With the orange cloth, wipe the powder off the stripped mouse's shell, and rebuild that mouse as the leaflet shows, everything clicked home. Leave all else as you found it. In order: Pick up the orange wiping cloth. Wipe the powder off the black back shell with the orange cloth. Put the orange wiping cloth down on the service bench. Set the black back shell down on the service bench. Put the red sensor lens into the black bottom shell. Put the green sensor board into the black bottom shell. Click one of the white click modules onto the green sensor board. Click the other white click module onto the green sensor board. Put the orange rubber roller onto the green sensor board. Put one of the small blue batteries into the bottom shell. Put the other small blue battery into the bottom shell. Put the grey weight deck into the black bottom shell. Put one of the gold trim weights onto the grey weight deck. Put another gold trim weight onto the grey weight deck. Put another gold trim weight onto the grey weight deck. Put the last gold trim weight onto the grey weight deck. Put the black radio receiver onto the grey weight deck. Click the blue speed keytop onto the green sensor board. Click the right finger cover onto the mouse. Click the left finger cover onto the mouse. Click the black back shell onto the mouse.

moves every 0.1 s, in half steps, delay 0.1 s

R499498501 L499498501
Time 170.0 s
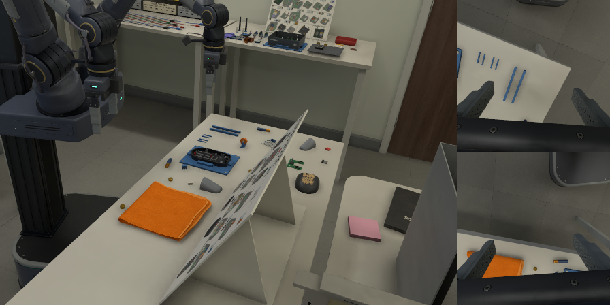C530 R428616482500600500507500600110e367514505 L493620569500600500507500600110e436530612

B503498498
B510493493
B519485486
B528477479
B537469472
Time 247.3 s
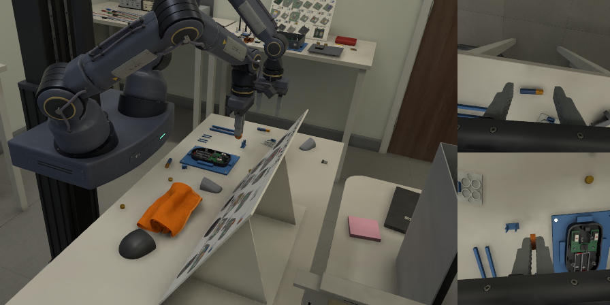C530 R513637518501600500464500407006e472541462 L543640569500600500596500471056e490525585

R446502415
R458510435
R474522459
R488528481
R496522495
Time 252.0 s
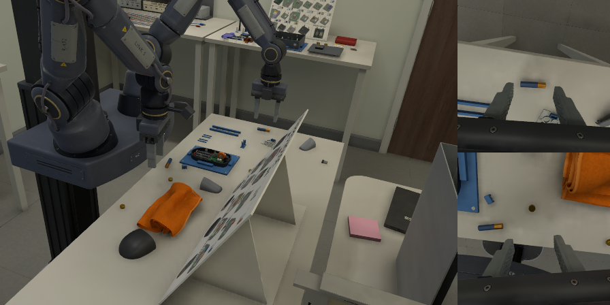C530 R461639478500600500485500401056e431522436 L541643564500600500596500471056e492526583

R498500501
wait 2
L497516497502496499500
L496534495502492499500
L496542495
L497534499
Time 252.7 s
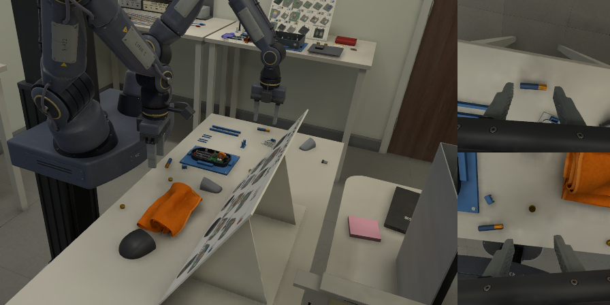C530 R461640478500600500485500401056e431522436 L541648563500600501597500475056e496528581

L498520501
hold
hold
L497498499500500500460
L497498499500500500460
L498498501500500500460
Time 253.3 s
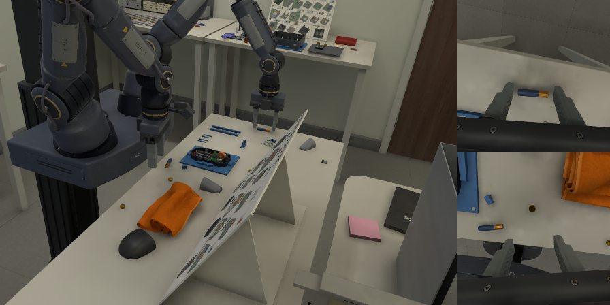C530 R461639478500600500485500401056e431522436 L541651563500600501597500475056e497530580

L498498501
L498498501500500500460
L497498499500500500490
L498498501500500500490
L498498501500500500490
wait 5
L497472499
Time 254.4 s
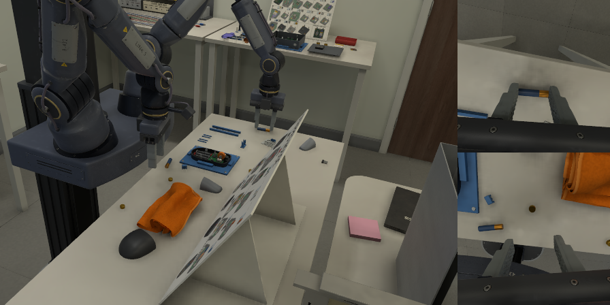C530 R461639478500600500485500401056e431522436 L541651563500600501597500475042e497530581

L493446492
L469438469500502500500
L444454442500504500500
L426472423500504500500
L419488415500504500500
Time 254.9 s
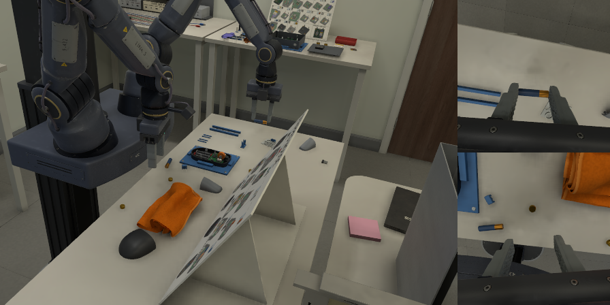C530 R461639478500600500485500401056e431522436 L533640555501600501596500473042e487522579

L415496412500506500500
L416498414500506500500
L413498413499506503500
L413498411499506503500
L415498412
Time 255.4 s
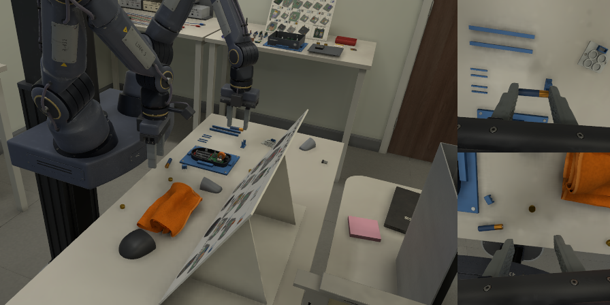C530 R461639478500600500485500401056e431522436 L511639532500600501595500468042e482518569

L417498416500504500500
L427500425500506500500e481498443
L437506436e483500444
L461518459498502501500
L480526480
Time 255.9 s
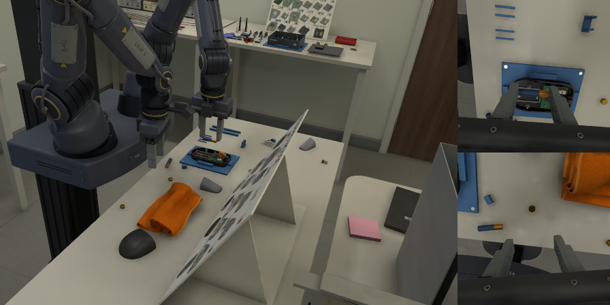C530 R461639478500600500485500401056e431522436 L493640513500600501594500465042e479518555

L495520498
hold
L499500503
hold
hold
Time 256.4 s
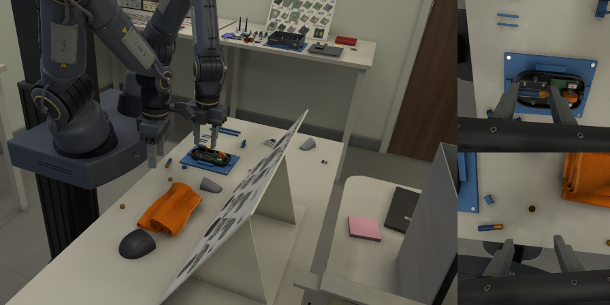C530 R461640478500600500485500401056e431522436 L492644512500600501594500465042e480519552

hold
hold
L499500503
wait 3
L499506503
L499512503
L498514501
L498512501
L498510501500502500500
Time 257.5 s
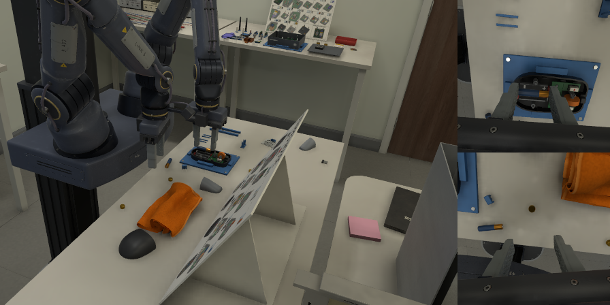C530 R461640478500600500485500401056e431522436 L492646512500600501594500465042e481520550

L498510501
L498508501
hold
hold
L500500500
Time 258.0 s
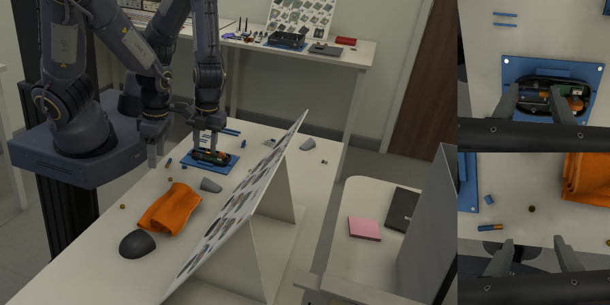C530 R461640478500600500485500401056e431522436 L491648512500600501593500464042e482521548

hold
hold
L499498503500500500510
L499498503500500500505
hold
L498500501
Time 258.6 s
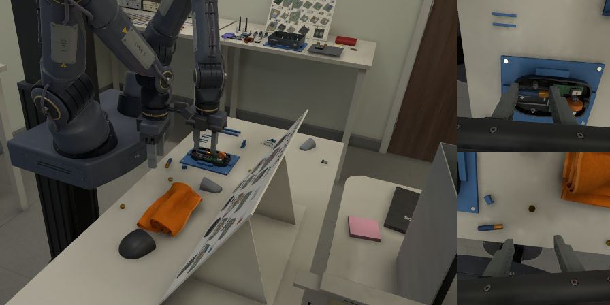C530 R461640478500600500485500401056e431522436 L492648512500600501593500464052e482521548

hold
hold
L498494501
L501468504
L508446505500492500513
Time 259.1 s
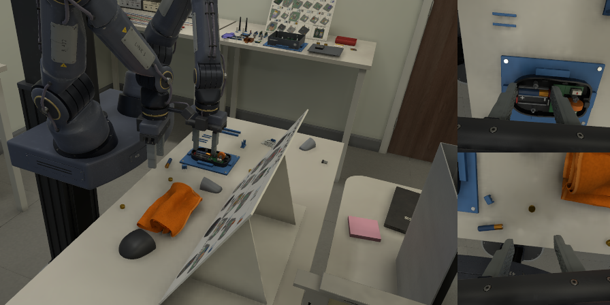C530 R461640478500600500485500401056e431522436 L492648512500600501593501464047e481520550

L522452513500466500500
L534476521500438500500
L544494526500422500500
R500498504 L549498526500418500500
R505492519 L549500526500420500500
